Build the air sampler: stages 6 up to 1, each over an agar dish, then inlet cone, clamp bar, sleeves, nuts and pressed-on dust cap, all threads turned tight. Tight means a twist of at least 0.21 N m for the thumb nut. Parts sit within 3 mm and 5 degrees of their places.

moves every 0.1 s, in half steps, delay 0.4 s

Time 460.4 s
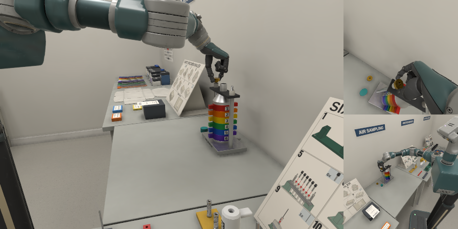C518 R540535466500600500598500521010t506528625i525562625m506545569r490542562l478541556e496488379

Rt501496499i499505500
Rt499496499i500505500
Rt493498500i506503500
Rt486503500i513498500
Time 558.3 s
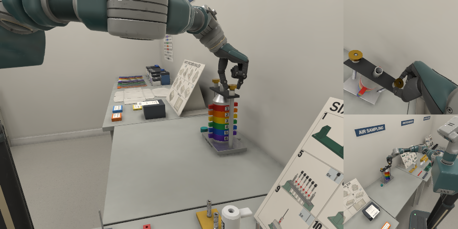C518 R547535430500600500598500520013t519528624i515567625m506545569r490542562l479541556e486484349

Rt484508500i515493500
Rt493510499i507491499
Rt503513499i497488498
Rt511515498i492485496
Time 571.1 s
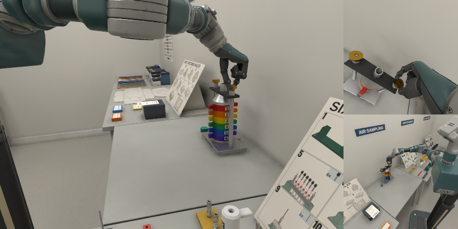C518 R547535431500600500598500520006t503532624i528561625m506545569r490542562l479541556e486484349

Rt511516495
Rt509517495
Rt503499499i498502500
Rt502496499i498505500
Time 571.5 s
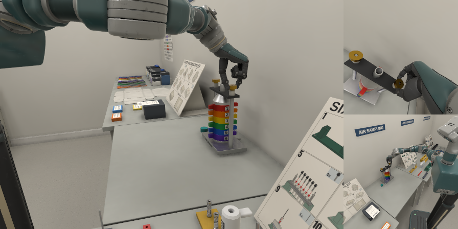C518 R547536431500600500598500520012t511528624i520565625m506545569r490542562l479541556e486484349

Rt500496500
Rt494497500i505503500
Rt486501500i512499500
Rt482506500i516494500
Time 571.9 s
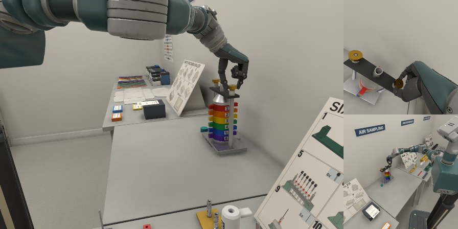C518 R547536431500600500598500520015t518526624i515567625m506545569r490542562l479541556e486484349

Rt486509500i513492500
Rt495510500i505490499
Rt505513499i496487497
Rt511515498i492485496
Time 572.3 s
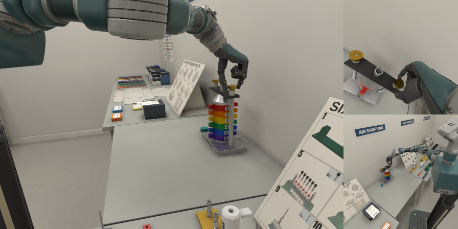C518 R546536431500600500598500520018t509524624i523570625m506545569r490542562l479541556e486484349

Rt513510499i493489497
hold
Rt513510498i493489496
Rt513511497i493489495
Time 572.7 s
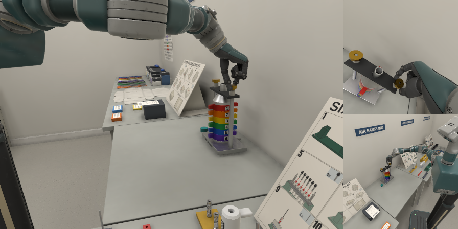C518 R546536431500600500598500520004t500533624i530560625m506545569r490542562l479541556e486484349

Rt513512496i492488495
Rt514513495i493488494
Rt513515495i494487495
Rt511516495i495486495
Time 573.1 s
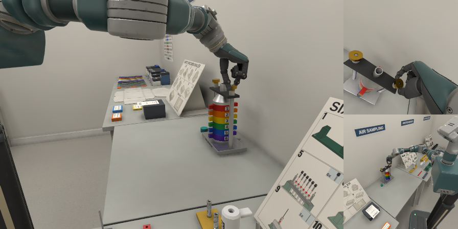C518 R547535431500600500598500520006t504532625i528561626m506545569r490542562l479541556e486484349

Rt509517494
R496498502t504500499i497501500
Rt502497499i499504500
Rt501495500i499505500
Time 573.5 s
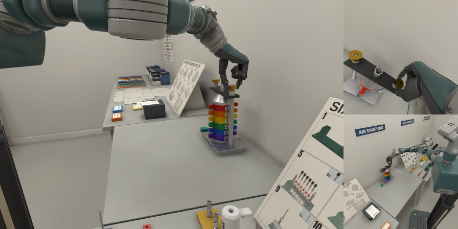C518 R547536431500600500598500520012t513528625i519565625m506545569r490542562l479541556e486484349

Rt496497500i502503500
Rt489499500i509500500
Rt483504500i515496500
Rt484507500i516493500
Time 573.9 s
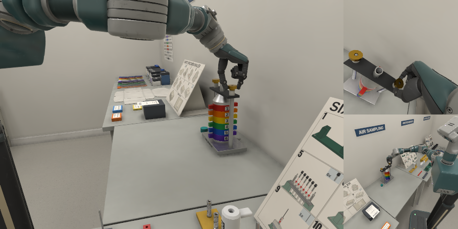C518 R546536431500600500598500520016t518526624i515568625m506545569r490542562l479541556e486484349

Rt491509500i509492499
Rt502512499i500489498
Rt510515498i493485496
Rt511515498i491485496
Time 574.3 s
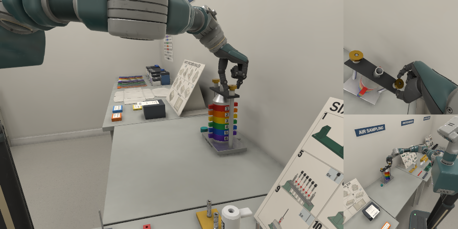C518 R546536431500600500598500520016t505525624i526568625m506545569r490542562l479541556e486484349

Rt513510499i493489497
Ri493489496
Rt513510497i493489495
Rt514511496i493489494
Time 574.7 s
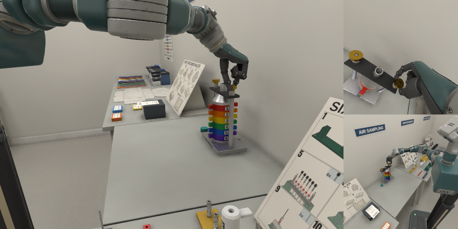C518 R546536431500600500598500520004t502533624i531560625m506545569r490542562l479541556e486484349

Rt514513495i492488494
Rt514514495i493487495
Rt513515495i494486495
Rt511517495i497485496
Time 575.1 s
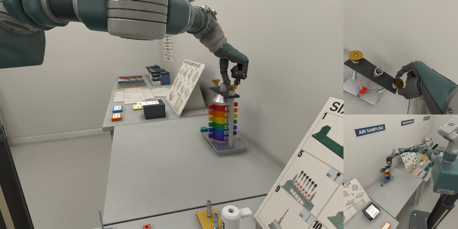C518 R547536431500600500598500520008t504531625i526562625m506545569r490542562l479541556e486484349

hold
R496498502t502499499i498502500
Rt501496500i499505500
Rt498496500
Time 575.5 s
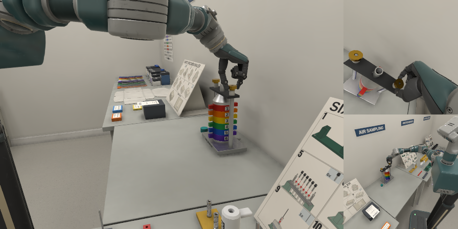C518 R547536431500600500598500520013t514527624i517566625m506545569r490542562l479541556e486484349

Rt492498500i506502500
Rt485502500i513497500
Rt482506500i516493500
Rt488508500i512492500
